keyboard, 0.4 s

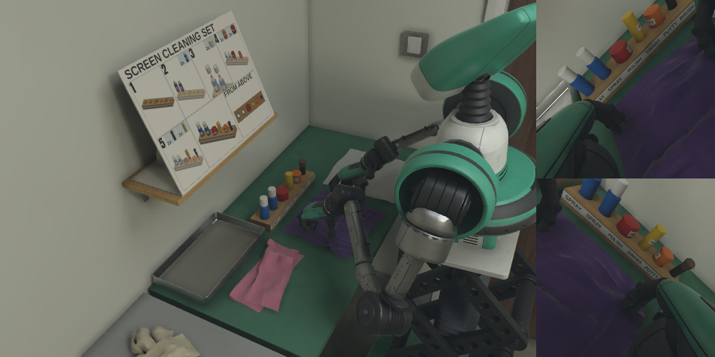R 200 998 1296, 0 100 1, -90 0 43, 69, tips 15 5 124, 24 89 125, 6 89 125, -10 40 66, -21 39 59. L 93 999 1139, 0 100 1, 75 1 -66, 69, tips 15 -5 124, 24 -88 125, 6 -89 125, -10 -40 66, -22 -39 59. Base. Camera 1029, -3 57 82, 100 5 0

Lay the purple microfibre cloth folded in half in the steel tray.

R> d2 f14 s3 L> d2 f13 x1
